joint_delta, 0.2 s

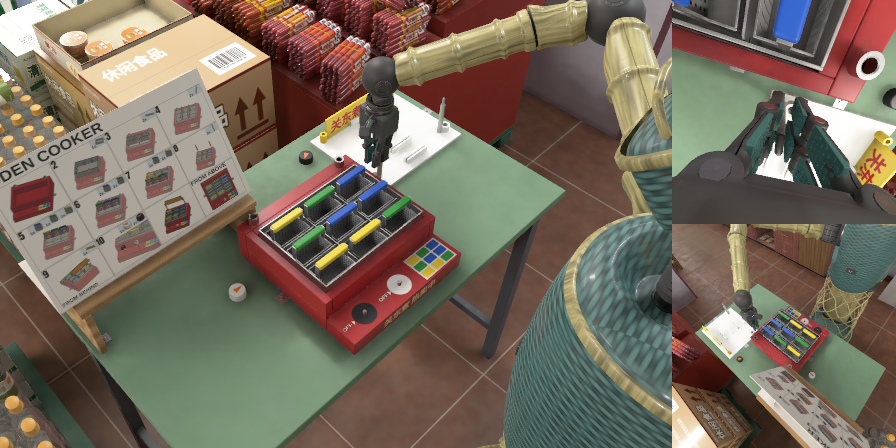R joints 114 54 53 101 -79 -70 -41, 749 -356 112, 0 0 -100, 99 -14 0, 11. Torso joints 667. Base. Camera 79 664 1233, 41 -52 -75, -79 -61 0

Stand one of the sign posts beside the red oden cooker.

R531504522501523453496489 T501 B500500500
